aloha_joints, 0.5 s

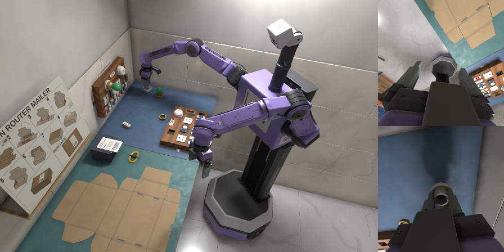R joints 131 53 -22 55 5 -70 12, 413 -716 77, 1 0 -100, -66 -75 -1, 33. L joints 148 2 19 80 12 -83 44, 554 140 273, 0 0 -100, 0 -100 0, 94. Torso joints 723. Base. Camera 991 684 1162, -41 -60 -69, -86 50 7
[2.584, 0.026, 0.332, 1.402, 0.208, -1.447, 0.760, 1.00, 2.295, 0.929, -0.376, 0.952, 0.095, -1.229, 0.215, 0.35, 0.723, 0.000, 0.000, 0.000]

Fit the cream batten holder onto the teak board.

[2.585, 0.028, 0.332, 1.405, 0.207, -1.445, 0.759, 1.00, 2.581, 0.624, -0.502, 1.575, -0.013, -0.908, 0.279, 0.00, 0.723, 0.000, 0.000, 0.000]
